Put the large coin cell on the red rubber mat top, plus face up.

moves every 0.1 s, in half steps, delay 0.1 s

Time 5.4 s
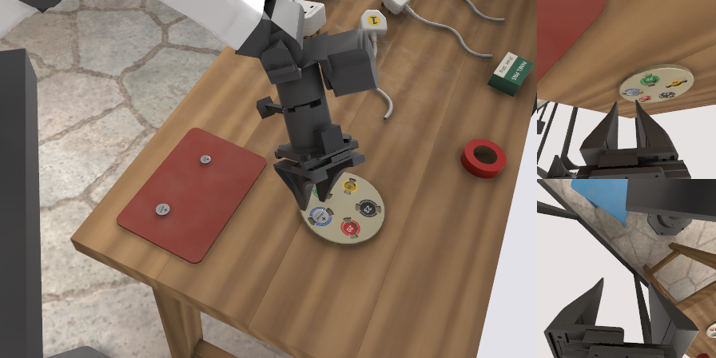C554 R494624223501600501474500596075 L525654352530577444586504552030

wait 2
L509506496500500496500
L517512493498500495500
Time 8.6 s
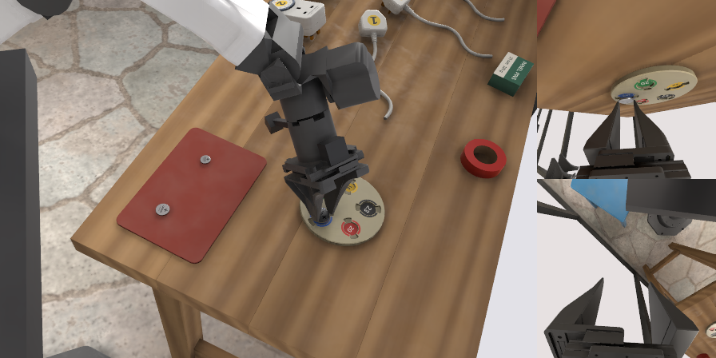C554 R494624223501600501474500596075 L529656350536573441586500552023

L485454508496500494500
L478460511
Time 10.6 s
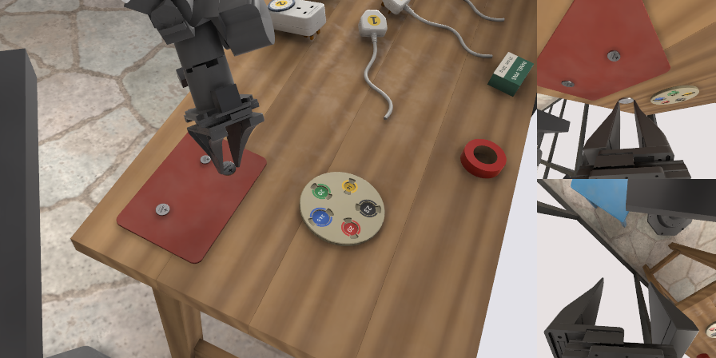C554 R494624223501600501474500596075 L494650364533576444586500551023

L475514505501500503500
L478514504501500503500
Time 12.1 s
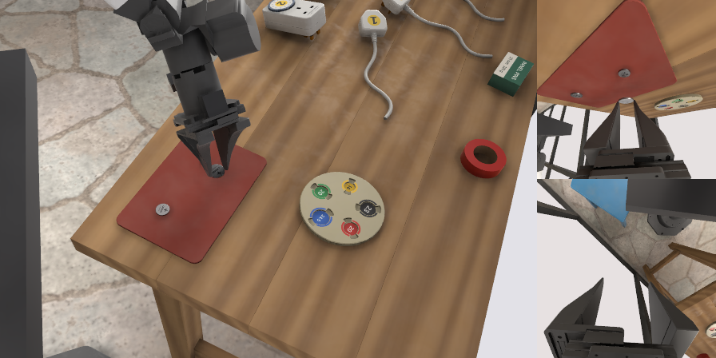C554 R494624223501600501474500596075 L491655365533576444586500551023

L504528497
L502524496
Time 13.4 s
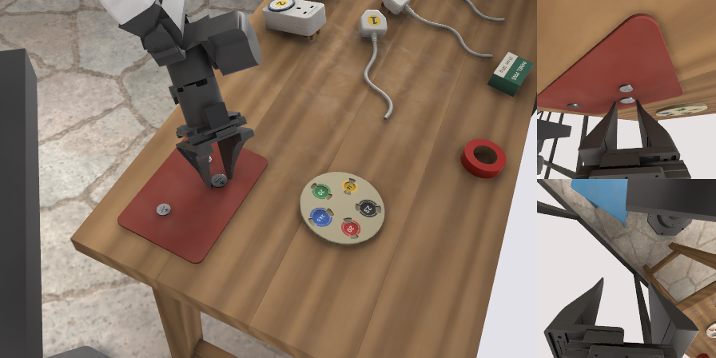C554 R494624223501600501474500596075 L492660364533575442586501552032

L487444516501500498508
L475420530
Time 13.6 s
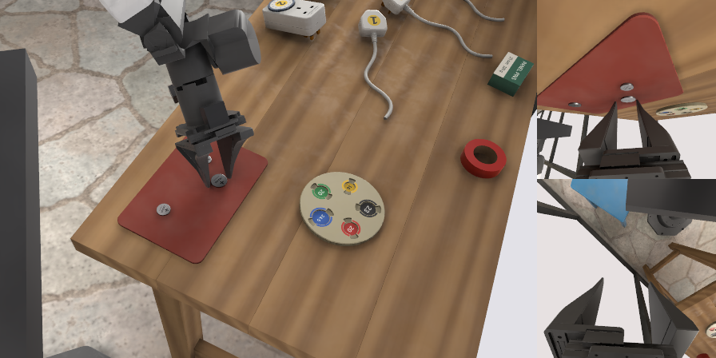C554 R494624223501600501474500596075 L491657365533575442586501551035

L466412541
L456422542
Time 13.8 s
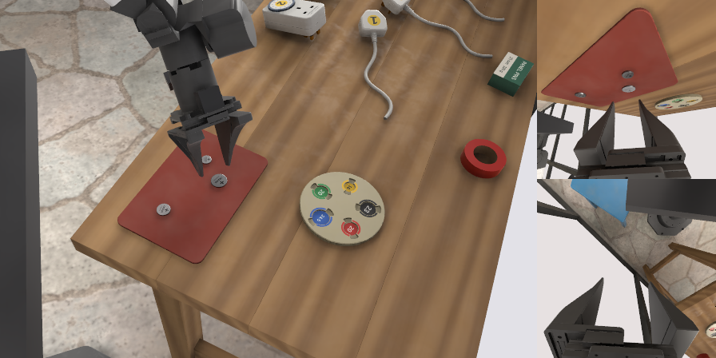C554 R494624223501600501474500596075 L489650368534575443586500551040

L461446532
L477470518
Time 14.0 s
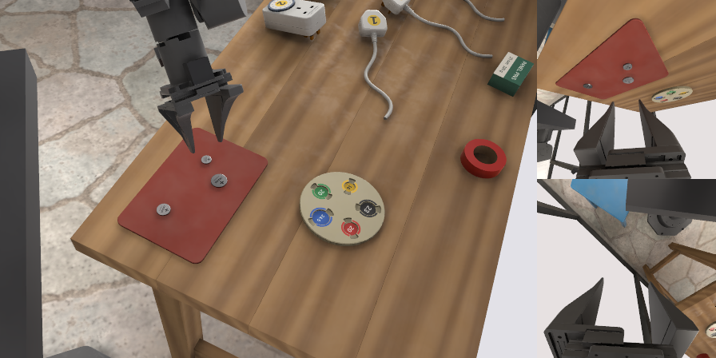C554 R494624223501600501474500596075 L485643372534575444586500552040

hold
L497496501
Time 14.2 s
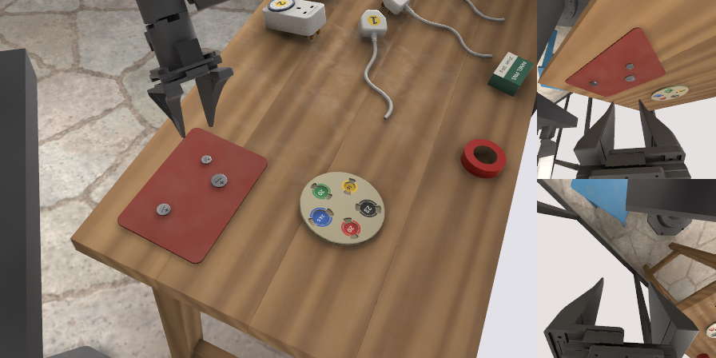C554 R494624223501600501474500596075 L483641374534576444586500552040

hold
hold
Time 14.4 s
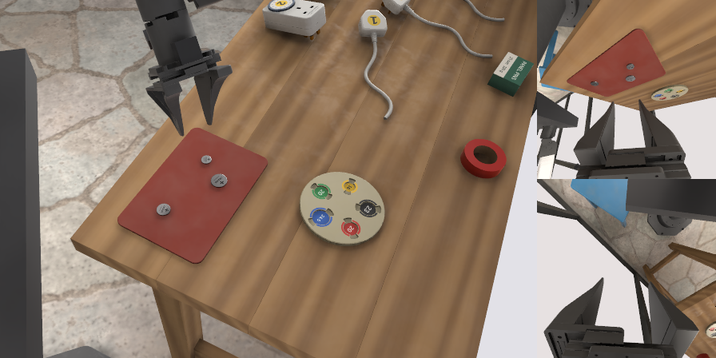C554 R494624223501600501474500596075 L483641374534576444586500552040

hold
hold
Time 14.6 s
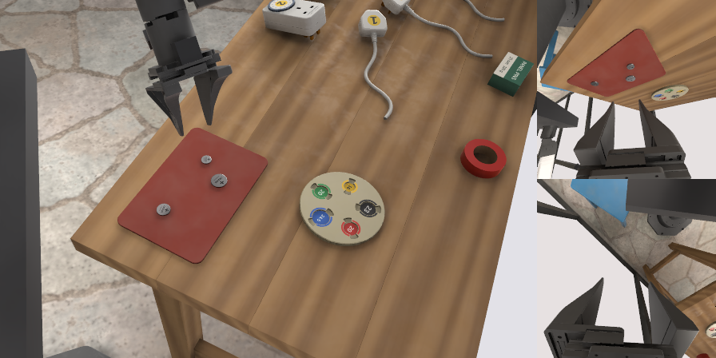C554 R494624223501600501474500596075 L483641374534576444586500552040

hold
hold
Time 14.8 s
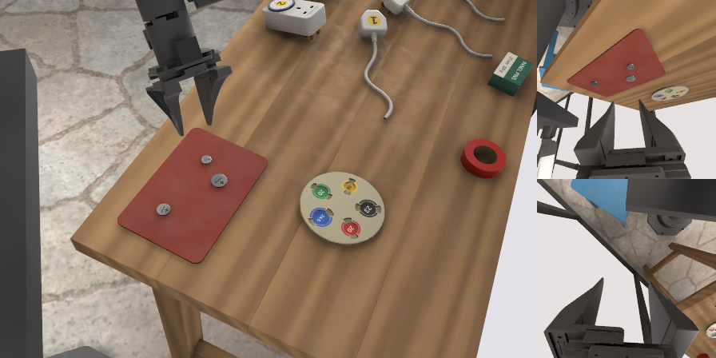C554 R494624223501600501474500596075 L483641374534576444586500552040

hold
hold
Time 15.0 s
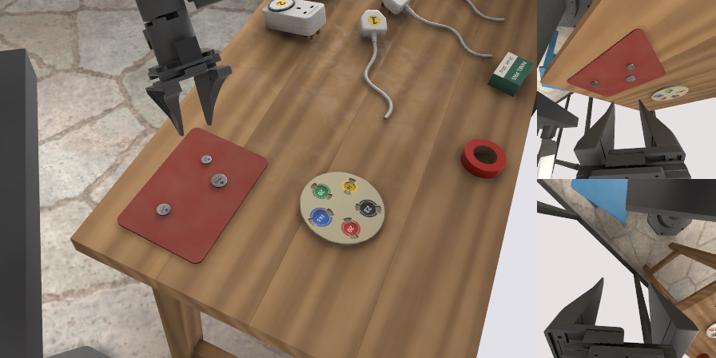C554 R494624223501600501474500596075 L483641374534576444586500552040

done
